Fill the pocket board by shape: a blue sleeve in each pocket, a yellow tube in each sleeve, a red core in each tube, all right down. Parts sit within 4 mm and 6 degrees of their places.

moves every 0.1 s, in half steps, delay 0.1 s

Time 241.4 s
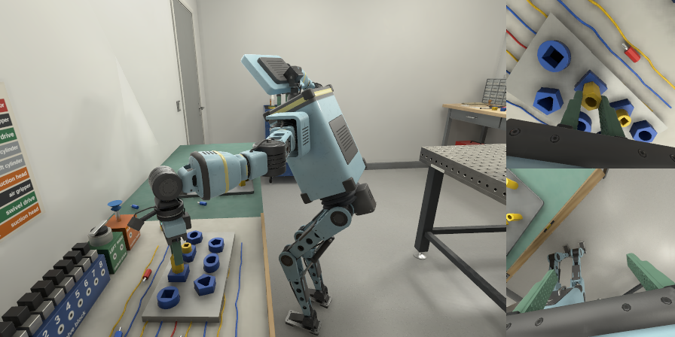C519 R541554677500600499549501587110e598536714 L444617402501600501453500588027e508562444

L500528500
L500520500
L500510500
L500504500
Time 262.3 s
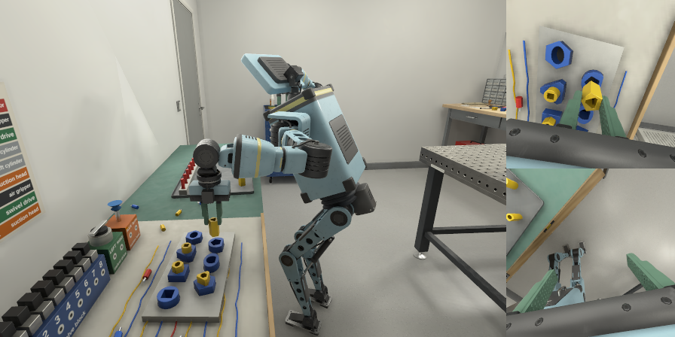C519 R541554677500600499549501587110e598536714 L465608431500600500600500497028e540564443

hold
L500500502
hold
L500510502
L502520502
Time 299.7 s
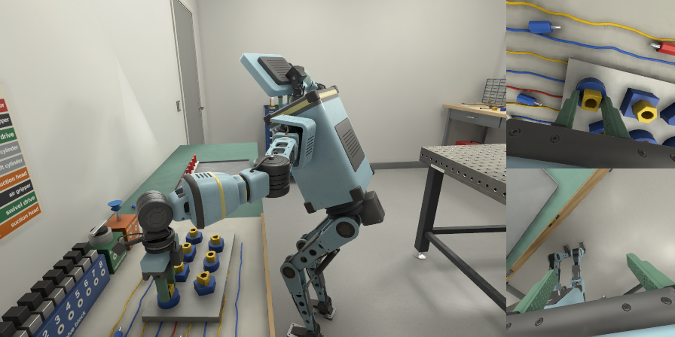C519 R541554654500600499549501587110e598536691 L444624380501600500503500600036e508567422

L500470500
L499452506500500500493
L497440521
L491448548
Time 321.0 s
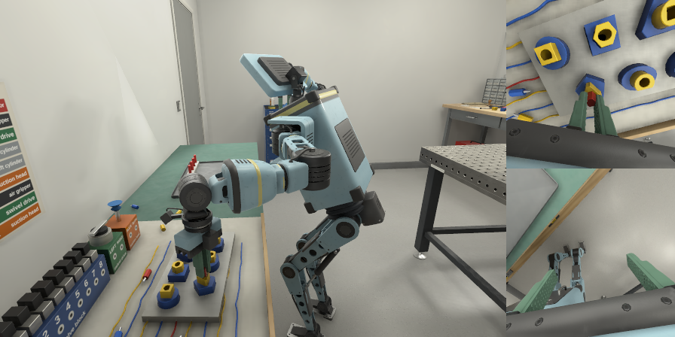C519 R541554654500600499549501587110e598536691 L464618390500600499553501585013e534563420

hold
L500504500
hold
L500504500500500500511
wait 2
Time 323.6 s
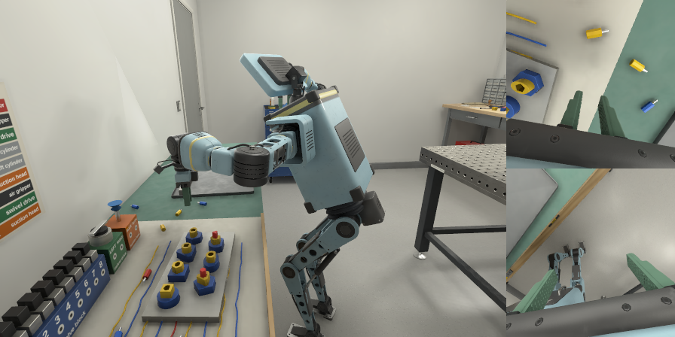C519 R541554654500600500549501587110e598536691 L434611478501600499486501599027e495561426

L456502634500468500500
L456500634500468500500
L456500634500468500500e400510595
L454500635500468502500e409504603
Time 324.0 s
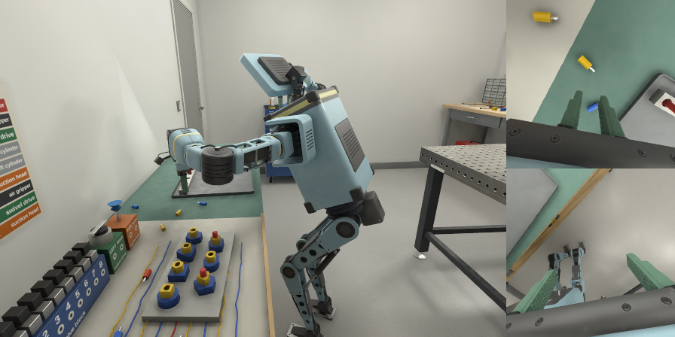C519 R541554654500600500549501587110e598536691 L424611507501600499463501593027e469565442

L454500633500468502500e418502612
L458502630500470500500
L463500613502474500500
L470500590502480502500
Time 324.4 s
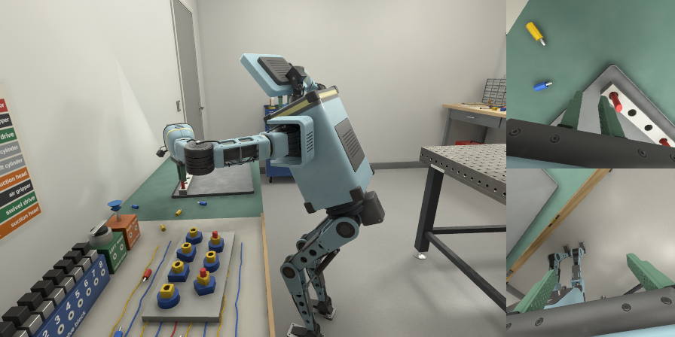C519 R541554654500600500549501587110e598536691 L415611536501600499443502582027e451566466

L480500556500486502500
L490500528
hold
hold
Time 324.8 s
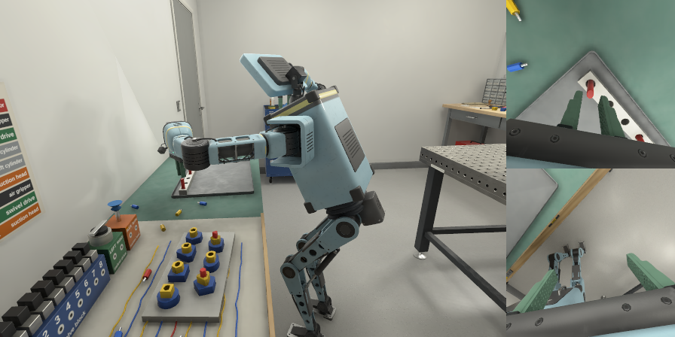C519 R541554654500600499549501587110e598536691 L411611546501600499436502577027e446566479

hold
hold
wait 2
L500510500500498500500
L502520500
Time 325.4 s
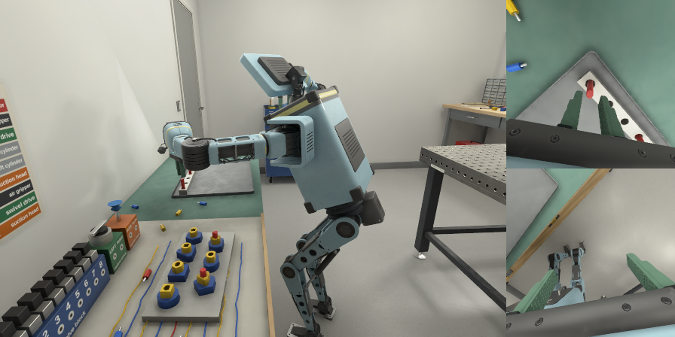C519 R541554654500600499549501587110e598536691 L411611546501600499436501577027e446566479

L502526498
L500526498
L500520500
L500514500
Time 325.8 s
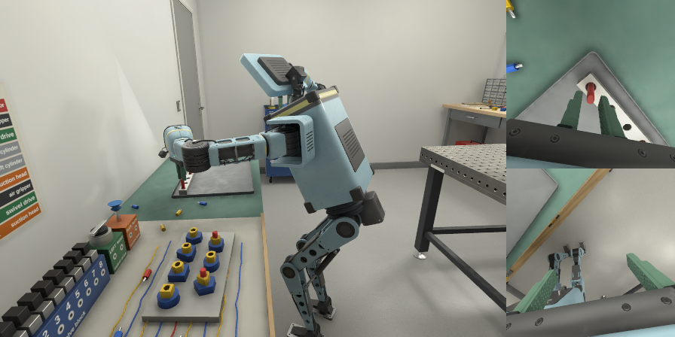C519 R541554654500600499549501587110e598536691 L411616546501600499435501576027e446568479

hold
L500502500
L500500500500500500474
hold
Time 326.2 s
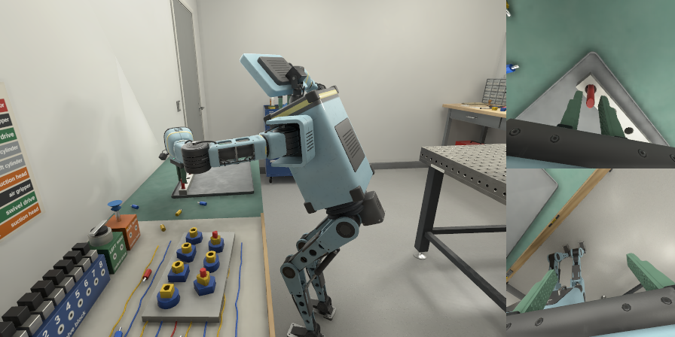C519 R541554654500600499549501587110e598536691 L411618546501600499435501576027e446569479

hold
hold
hold
hold
L500482500
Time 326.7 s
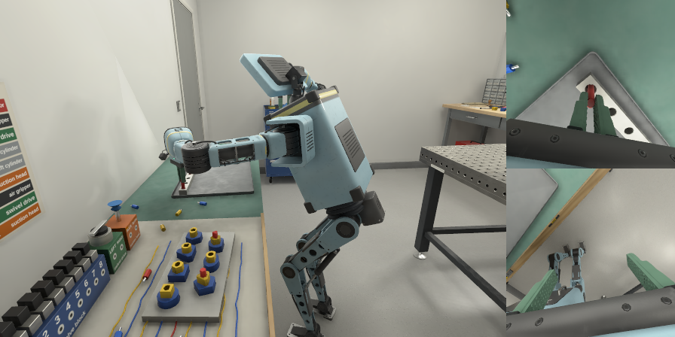C519 R541554654500600499549501587110e598536691 L411618546501600499435501576011e446569479

L500460500
L501430494500498500500
L505416481500496500500
L511432452500494500500
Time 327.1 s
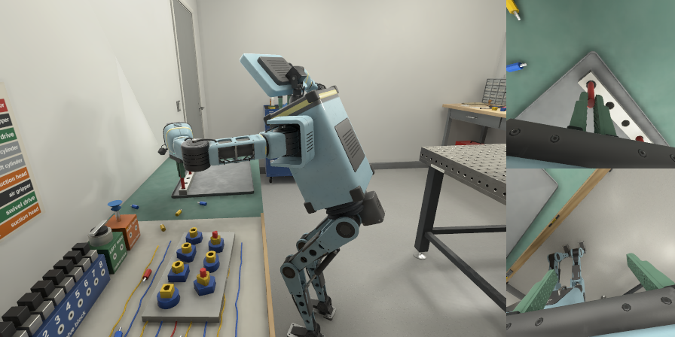C519 R541554654500600499549501587110e598536691 L411610546501600499435501576011e446566479

L518464420500490500500e526482433
L523486389500484498500e544492404
L528496370500480498500e561498387
L531500362500480498500
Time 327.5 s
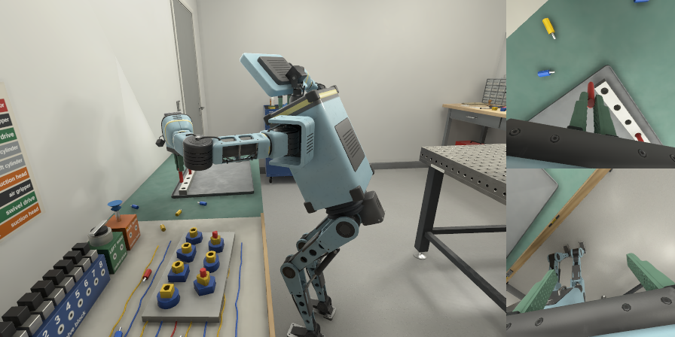C519 R541554654500600499549501587110e598536691 L415599530500600499429501570011e452562465

L531498362500480500500
L531500362500480500500
L530500360500480500500
L530500360500482498500
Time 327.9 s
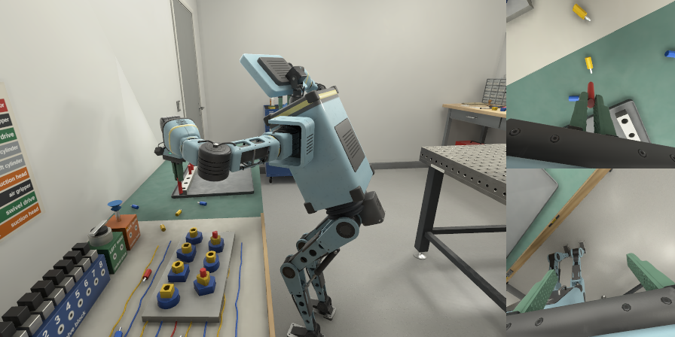C519 R541554654500600499549501587110e598536691 L422600499500600500419500559011e469563442

L530500360500482498500
L530500360500480500500
L530498360498480500500
L530500360498480500500e582500469
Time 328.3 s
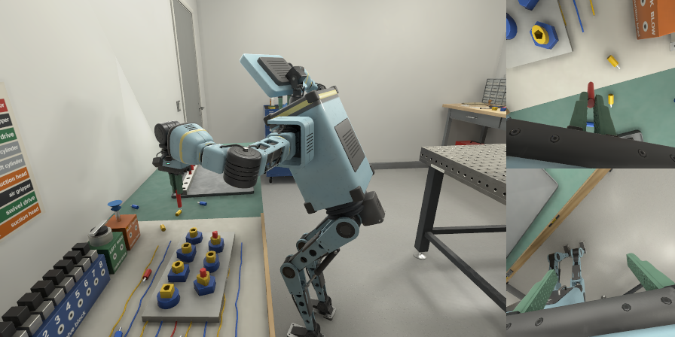C519 R541554654500600499549501587110e598536691 L429600469501600501411500546011e491562428

L530500360498480500500e575504476
L530500360500480500500e572494481
L530500360500480500500e559484487
L530500360498480498500e547478493
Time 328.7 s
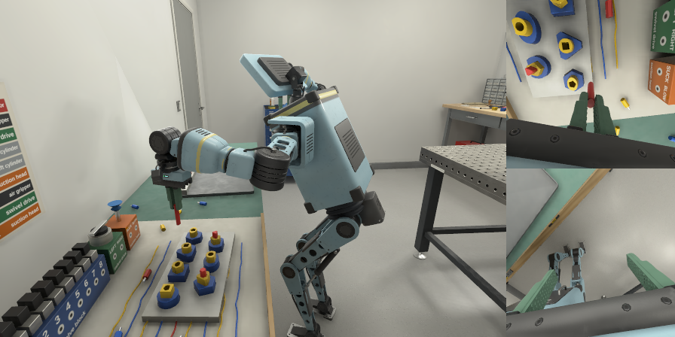C519 R541554654500600499549501587110e598536691 L436600439501600501406500533011e508562422

L529500364498480500500e534472497
L524498381498484500500
L520498406498488500500
L511500440498492500500
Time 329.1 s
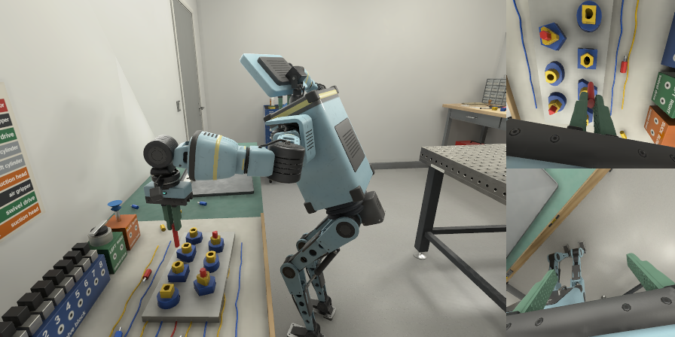C519 R541554654500600499549501587110e598536691 L442599410501600501402501519011e517557421

L506500471498494500500
L501500492
L500500498
hold
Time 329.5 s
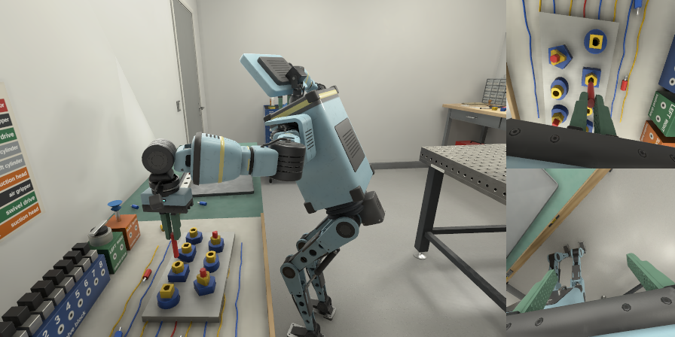C519 R541554654500600499549501587110e598536691 L444599402501600501401501515011e517556421

hold
L498510502
L498520502
L500524500
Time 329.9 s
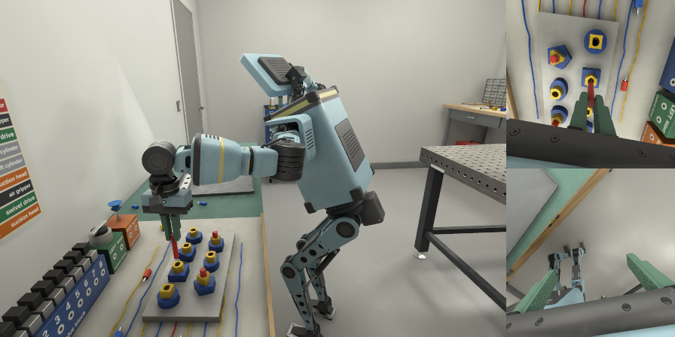C519 R541554654500600499549501587110e598536691 L444601402501600500401501515011e517556421

L500522500
L500518500
L500514500
L500518500
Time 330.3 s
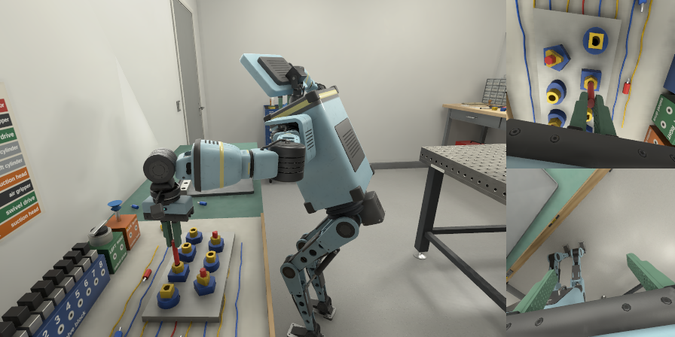C519 R541554654500600499549501587110e598536691 L444605402501600501401501515011e517557421

L500524500e504512499
L500532500
L500538500
L500538500
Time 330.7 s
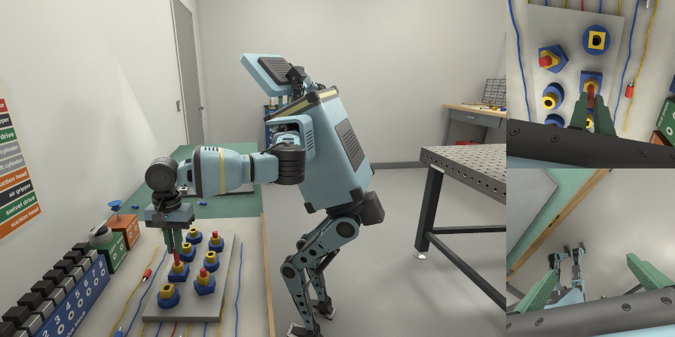C519 R541554654500600499549501587110e598536691 L444611402501600500401501515011e518559421

L500534500500500502500
L500528500
L500520500
L500510500
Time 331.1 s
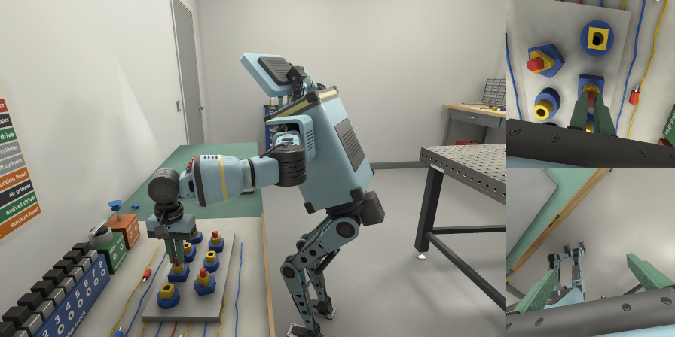C519 R541554654500600499549501587110e598536691 L444618402500600501401500515011e518560421

hold
hold
L500504500500500498511
hold
hold
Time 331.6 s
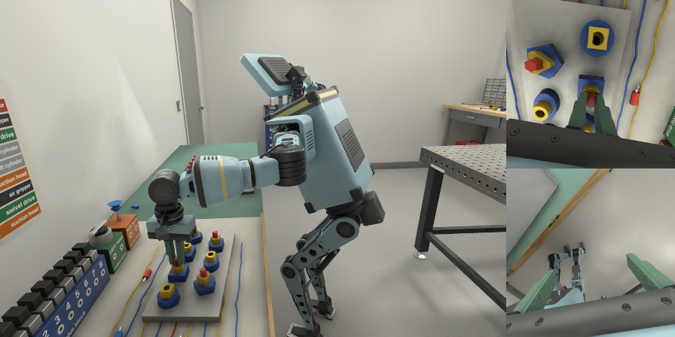C519 R541554654500600499549501587110e598536691 L444619402501600500401501515021e518560421

hold
L500496500
L500480500
L500464502500502500505e502500500
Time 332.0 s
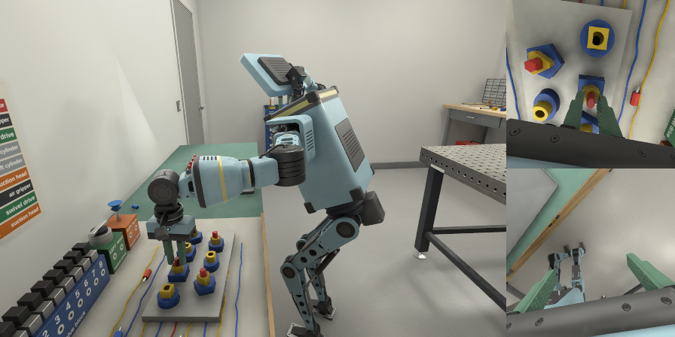C519 R541554654500600499549501587110e598536691 L444618402501600500401501515022e518559421

L498460512500504502500
L494464529500508502500
L489478560500518500500
L484494594500528498500
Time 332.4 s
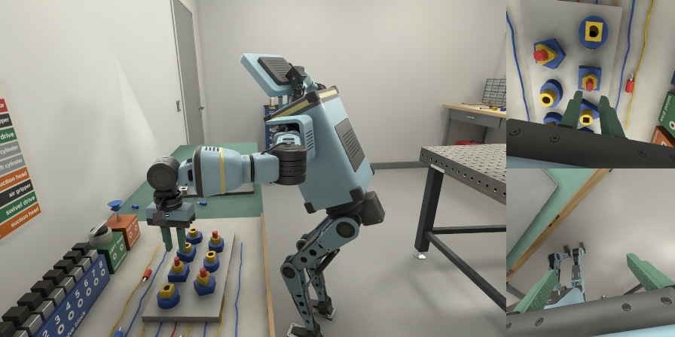C519 R541554654500600499549501587110e598536691 L443610406500600500402500519027e519559421

L479500621502536498500e482506501
L475500636502540500500e472510502
L474500642502540500500e457504507
L476502642500540500500e445504511
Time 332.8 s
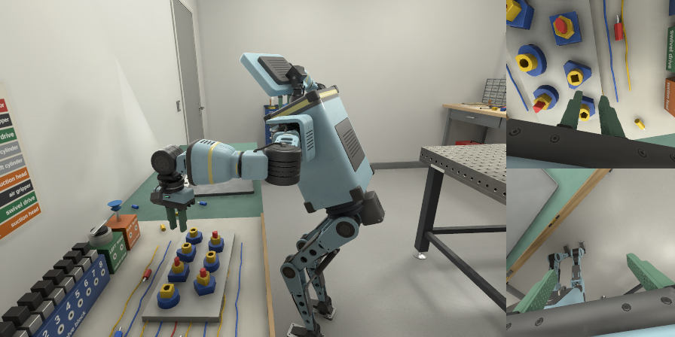C519 R541554654500600499549501587110e598536691 L438610432501600500411501545027e515559421

L476500642500542500500e433506515
L475500640502542500500e422510520
L476500642502542500500
L476500642502542500500
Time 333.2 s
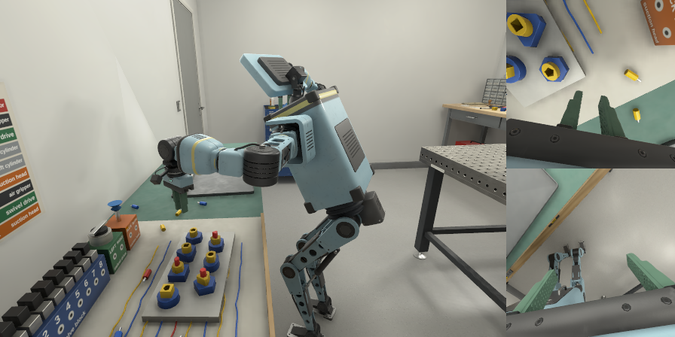C519 R541554654500600500549501587110e598536691 L433610463501600499429501571027e501560424

L476502642502542500500
L475500640502542500500
L475500640500542500500
L473500640500540500500
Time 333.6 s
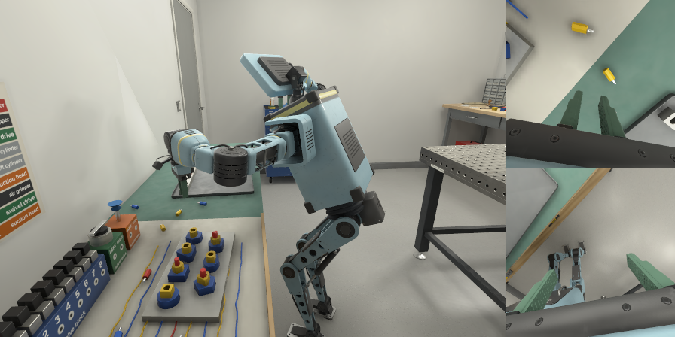C519 R541554654500600500549501587110e598536691 L427610493501600500455501589027e480563434

L475502640500540500500e405510592
L476500642502542500500
L475498640502542502500
L475502640500542502500
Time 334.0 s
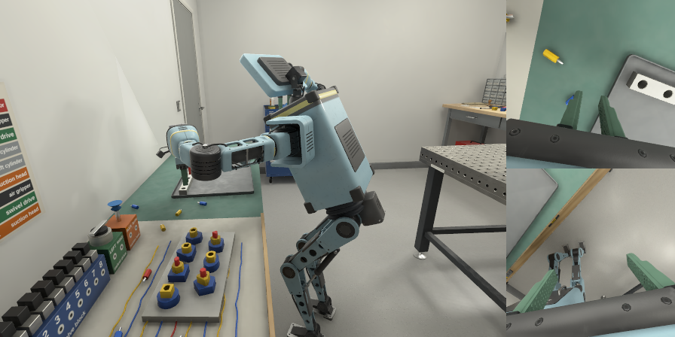C519 R541554654500600500549501587110e598536691 L421610524501600499485501599027e459566454

L475502640500540502500
L475500640500540500500
L473500640500542500500e466492631
L473500640502542502500
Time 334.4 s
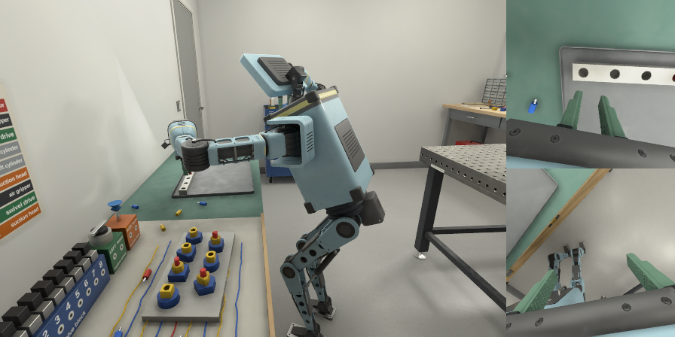C519 R541554654500600500549501587110e598536691 L416610554501600499516501599027e445568481

L473500640502542502500
L475502634500540502500
L476500617500534502500
L480500592500528502500
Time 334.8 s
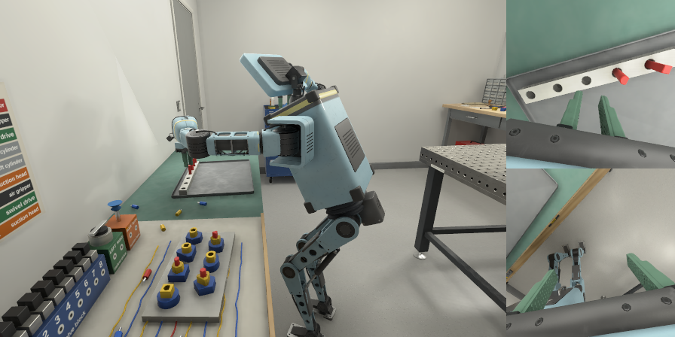C519 R541554654500600500549501587110e598536691 L411610584501600499545501589027e443565512

L487502559502518502500
L492504528502508502500
L493504507500502502500
hold
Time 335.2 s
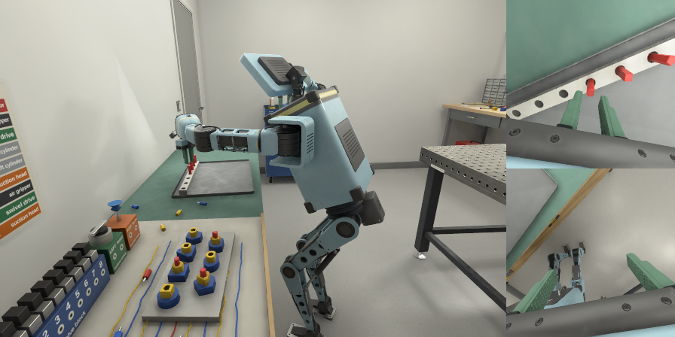C519 R541554654500600499549501587110e598536691 L409611595501600499555501584027e446564529

hold
hold
L500510498
L500520498
L500528500
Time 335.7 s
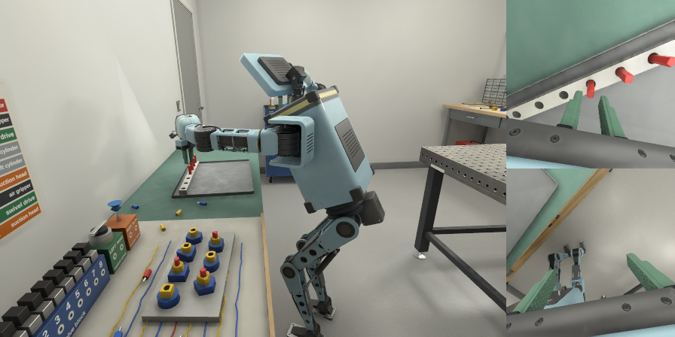C519 R541554654500600499549501587110e598536691 L408611595500600499555501584027e446564529

L498528500
L500522500
L500512500
hold
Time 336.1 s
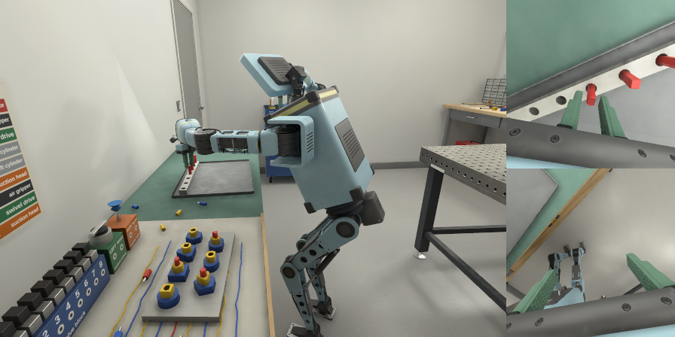C519 R541554654500600499549501587110e598536691 L408617595500600499555501584027e446567529

hold
L500500500502500500473
hold
L500502500
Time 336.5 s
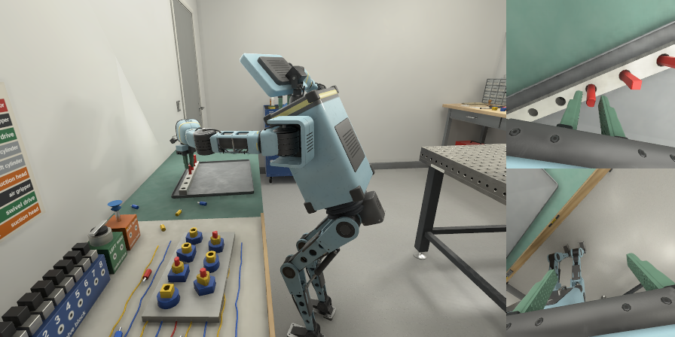C519 R541554654500600499549501587110e598536691 L408617595500600499555501584027e446568529

hold
hold
hold
L500484500
L500464498
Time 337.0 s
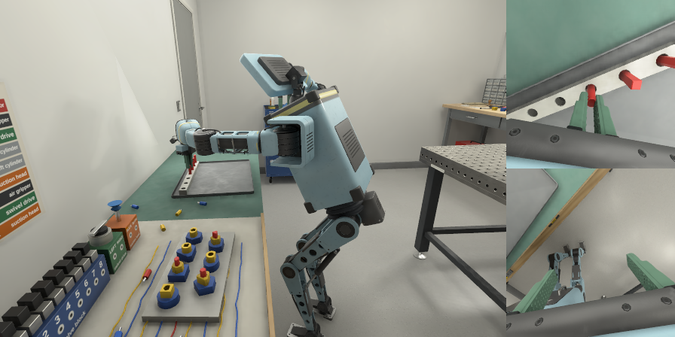C519 R541554654500600499549501587110e598536691 L408618595500600500555500584012e446568529

L501430494
L503410483498502500500
L507414456500506500500
L512438425500510498500
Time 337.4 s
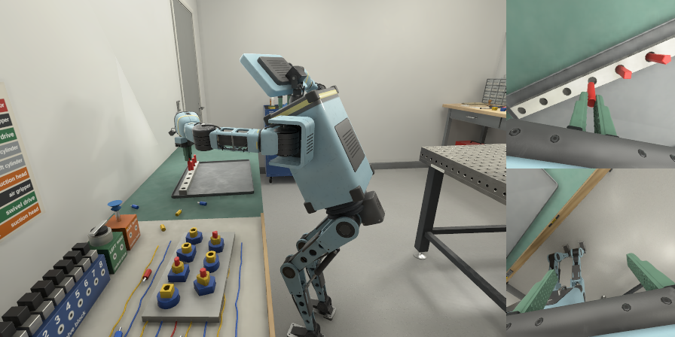C519 R541554654500600499549501587110e598536691 L408604593500600499555501583012e446561527

L514466395500514498500
L519490374500518498500
L521502363500520498500
L523502363500520498500
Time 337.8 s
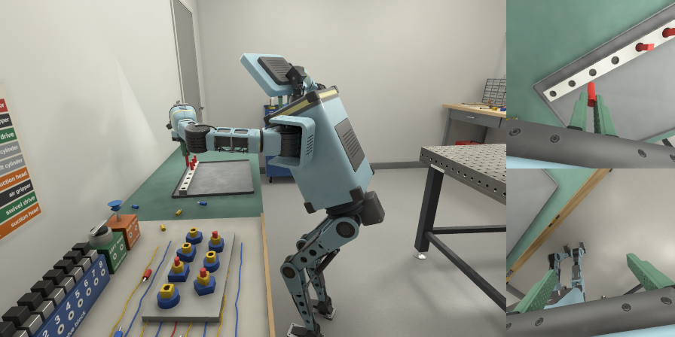C519 R541554654500600499549501587110e598536691 L412595573500600500563501577012e442559505

L523502361500518498500
L523502361500518498500
L523502361500520498500
L523500361500520498500
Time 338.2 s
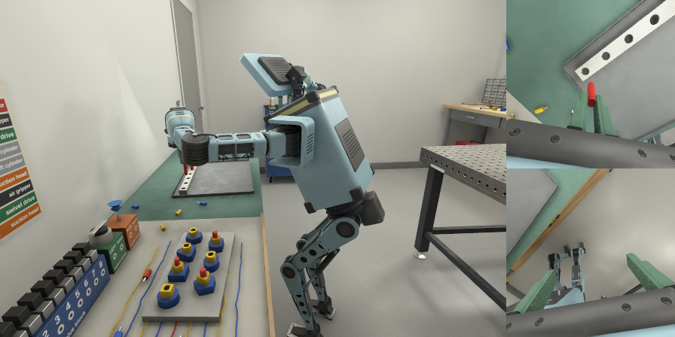C519 R541554654500600499549501587110e598536691 L416596543500600500574500568012e447562475

L522502359498518498500
L523500361500518500500
L523500361500520500500
L521500361500520500500
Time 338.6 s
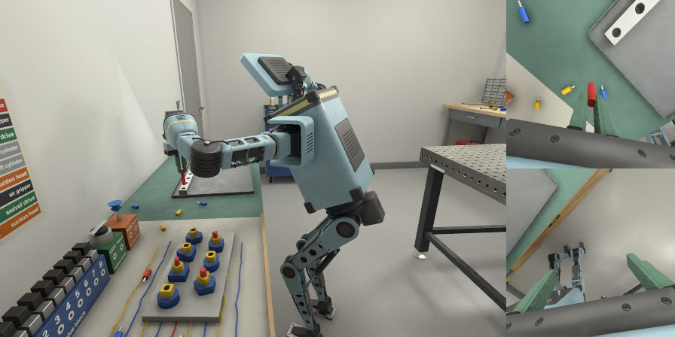C519 R541554654500600499549501587110e598536691 L422596513500600500583500556012e461563451

L521500363498518500500
L521500363498518500500
L521500363500518500500e588498442
L521500363500518498500
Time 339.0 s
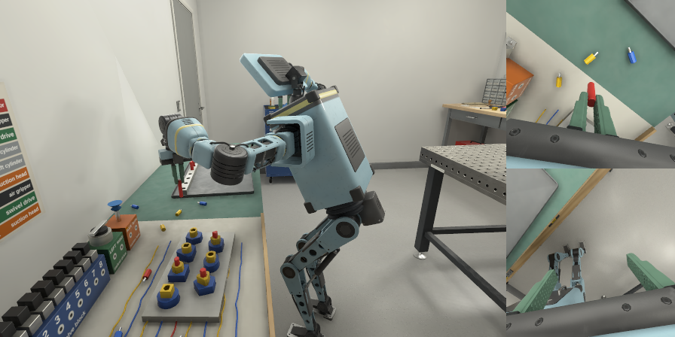C519 R541554654500600499549501587110e598536691 L426596483500600500590500544012e481562433

L521500363500518500500
L521500363498520500500
L521500363498520500500
L521500361498518500500e564472484
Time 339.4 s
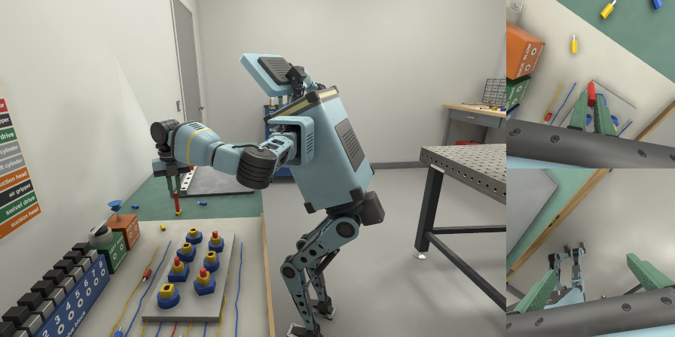C519 R541554654500600499549501587110e598536691 L431596453500600501595500531012e500562424

L519500361498518500500
L519498363498520500500
L521500363498520500500
L521500361498518500500e512500498
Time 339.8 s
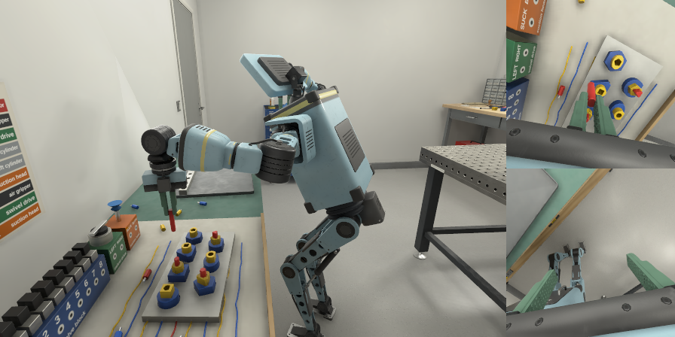C519 R541554654500600499549501587110e598536691 L436596423501600501598499517012e511557422

L521500363498518500500e496502501
L520502367498518500500e480500503
L515506388498516500500
L510510411498514500500
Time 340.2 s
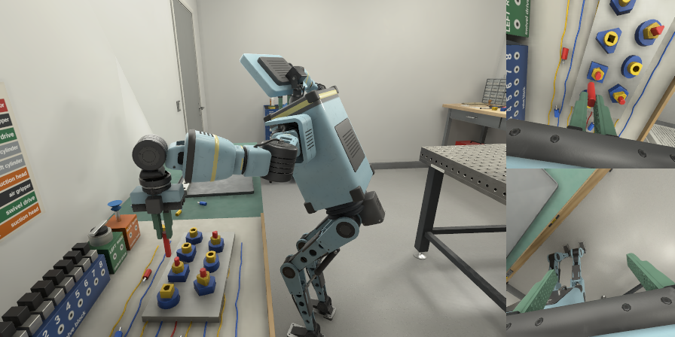C519 R541554654500600499549501587110e598536691 L441596394500600501600500504012e511557422

L505516443498510500500
L502520473
L499516492
hold
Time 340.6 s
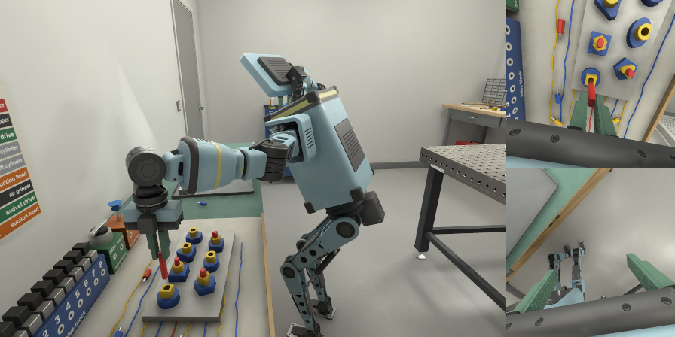C519 R541554654500600499549501587110e598536691 L443599380500600501600500497012e506557423

hold
hold
L500510502
L500518502
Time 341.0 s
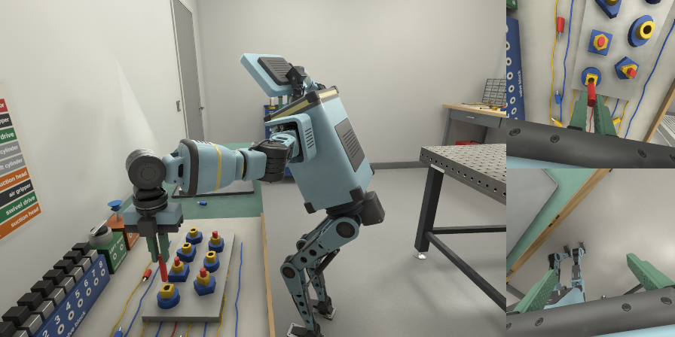C519 R541554654500600499549501587110e598536691 L443600380500600500600500497012e506557423

L500522500
L498522500502498498500
L498518502
L498514502500500500500
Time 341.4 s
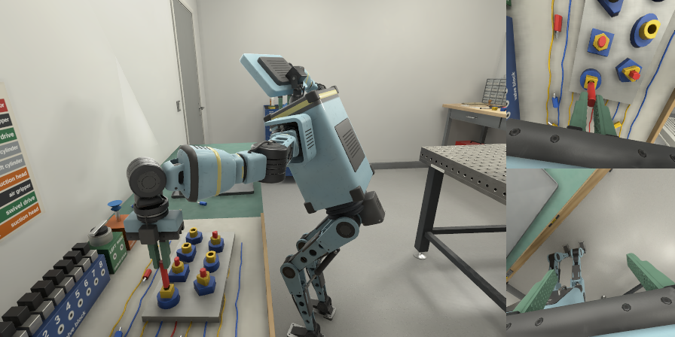C519 R541554654500600499549501587110e598536691 L443605380501600501600499498012e506558423

L502516500
L502524500
L500534500
L498538500
